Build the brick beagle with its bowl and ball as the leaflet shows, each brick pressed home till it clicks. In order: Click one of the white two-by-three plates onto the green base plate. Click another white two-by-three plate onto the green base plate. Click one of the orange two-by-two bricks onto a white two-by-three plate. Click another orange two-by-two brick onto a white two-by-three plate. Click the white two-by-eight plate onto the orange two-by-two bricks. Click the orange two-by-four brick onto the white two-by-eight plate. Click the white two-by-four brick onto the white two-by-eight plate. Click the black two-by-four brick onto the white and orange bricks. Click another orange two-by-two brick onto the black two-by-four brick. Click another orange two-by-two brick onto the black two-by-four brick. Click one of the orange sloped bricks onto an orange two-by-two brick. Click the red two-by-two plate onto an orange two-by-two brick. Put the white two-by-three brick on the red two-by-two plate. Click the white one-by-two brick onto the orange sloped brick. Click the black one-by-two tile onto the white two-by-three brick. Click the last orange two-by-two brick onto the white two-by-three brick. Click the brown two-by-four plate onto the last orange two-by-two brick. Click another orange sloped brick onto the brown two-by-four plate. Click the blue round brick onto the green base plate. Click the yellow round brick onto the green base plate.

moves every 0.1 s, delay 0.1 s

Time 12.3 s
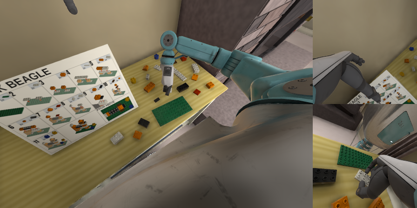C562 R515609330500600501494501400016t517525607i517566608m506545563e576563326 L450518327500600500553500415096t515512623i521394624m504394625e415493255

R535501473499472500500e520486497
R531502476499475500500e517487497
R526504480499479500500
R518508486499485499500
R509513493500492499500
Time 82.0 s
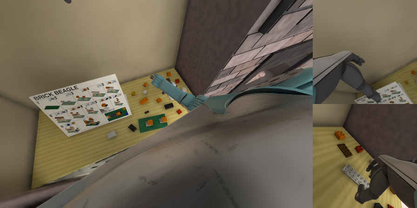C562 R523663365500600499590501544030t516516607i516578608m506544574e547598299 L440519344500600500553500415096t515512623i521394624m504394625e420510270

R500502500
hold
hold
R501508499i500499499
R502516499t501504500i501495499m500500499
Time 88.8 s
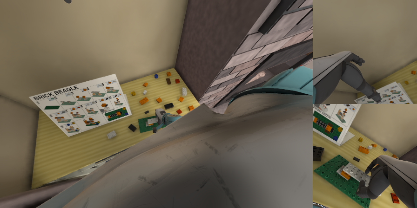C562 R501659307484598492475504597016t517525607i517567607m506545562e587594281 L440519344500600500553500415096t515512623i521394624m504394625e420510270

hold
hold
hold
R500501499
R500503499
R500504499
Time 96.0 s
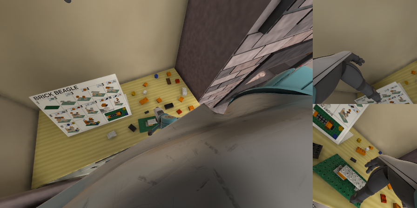C562 R501652306499600500474500597096t516490624i522605625m506597626e581598280 L440519344500600500553500415096t515512623i521394624m504394625e420510270

hold
hold
hold
R497498505500499500500t500506501i500501499m500498500
R493495512500497500500t500513502i500495500m500492500
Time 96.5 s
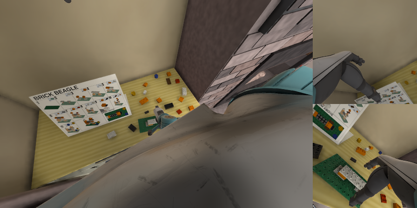C562 R501652306499600500474500597096t515488623i524602626m507606625e581598280 L440519344500600500553500415096t515512623i521394624m504394625e420510270

R485495523500493500500t500517501i500491499m500487500e491499521
R478496533500490500500t500514500i500494499m500488500e486498529
R473499541500488500500t500511500m500488500e481497532
R471502546500487500500i501495499m500488500e478495533
R470503547500487500500t500505500i501500500m499500500e476493533
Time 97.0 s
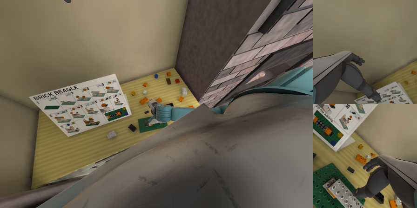C562 R490651323500600500459500591068t515508624i523592626m507590625e573596295 L440519344500600500553500415096t515512623i521394624m504394625e420510270

R470503546500487500500t500507500i500499500m500501500
R472504542500487501500t500501500i500498500m500498500
R476504536500489501500
R484506525500493501500t500498500i500496500m500495500
R490508514500496500500i500496500m500497500
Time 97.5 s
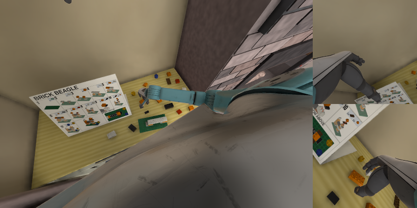C562 R477653344500600499441500581060t515512624i524588626m507586625e562593307 L440519344500600500553500415096t515512623i521394624m504394625e420510270

R496507505i500496500
R499504501t500501500i500501500
Rt500505500i500499500m500498500
R500501500t500499500i500498500m500499500
Rt500502500i500498500m500498500
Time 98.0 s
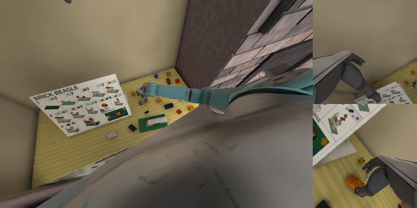C562 R474656347500600499438500579056t515513624i524585626m506583625e558593308 L440519344500600500553500415096t515512623i521394624m504394625e420510270

Rt500497500i500498500m500501500
Rm500501500
Rt500498500m500501500
R500501500t500503500i500498500m500497500
R501507500t500505500i500495500m500495500
R502512499m500495500
R502515499t500504500i500495500m500495500
R501515500t500504500i500495500m500495500
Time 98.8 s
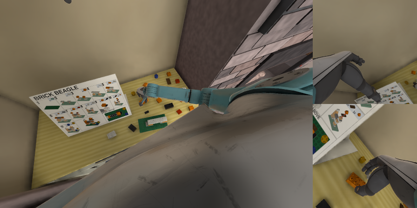C562 R475659347500600499438501579048t515515624i524579626m506578625e558593307 L440519344500600500553500415096t515512623i521394624m504394625e420510270

R500512500t500504500i500494500m500495500
R500509500t500504500i500494500m500495500
R500507500t500504500i500494500m500495500
R500504500t500504500i500494500m500495500
Rt500504500i500494500m500495500
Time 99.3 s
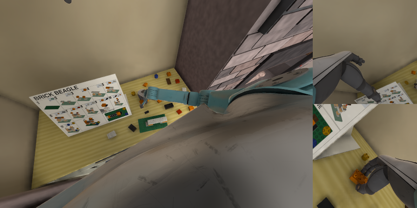C562 R475665347500600499438500579035t515521624i524570626m506571625e556594306 L440519344500600500553500415096t515512623i521394624m504394625e420510270

Rt500505500i500494500m500495500
Rt500500499i500499500m500495500
Rt500505499i500497499m500499499
Rt501512497i499494498m500496498
Rt502520495i499491497m500494497
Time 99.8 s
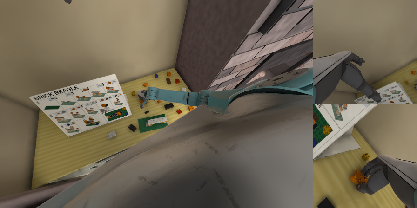C562 R475665347500600500438500579029t515522624i524566626m506566626e556595306 L440519344500600500553500415096t515512623i521394624m504394625e420510270

R500499500t502520495m500492497
R500494500i498490497
R502487498500501500500
R510481489500504500500e517499498
R519479477500508500500m499492497e526501491
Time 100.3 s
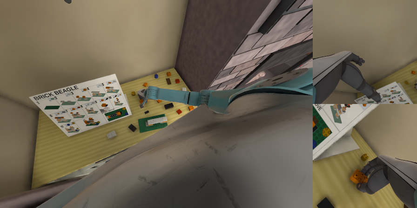C562 R475662347500600500439500579027t515524624i524565625m507566625e558594306 L440519344500600500553500415096t515512623i521394624m504394625e420510270

R527482468500511500500e531503482
R532485462500512500500e532504476
R535487459500513500500e532503473
R535488459500514500500e530502472
R534489459500513500500e527500472
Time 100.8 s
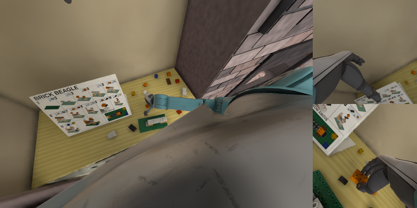C562 R490653330499600500455500589027t515524624i523565625m506566625e574595296 L440519344500600500553500415096t515512623i521394624m504394625e420510271

R534489460500513499500e525499472
R530493465500512499500e521498474
R524498472500509499500
R514505482499505499500
R506511492499503500500
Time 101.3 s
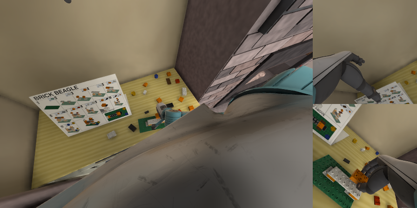C562 R507648310500600500476500597027t515524624i523565625m506566625e587594281 L440519344500600500553500415096t515512623i521394624m504394625e420510271

R502510497500501500500
R500505499
R500502500
hold
R500501500
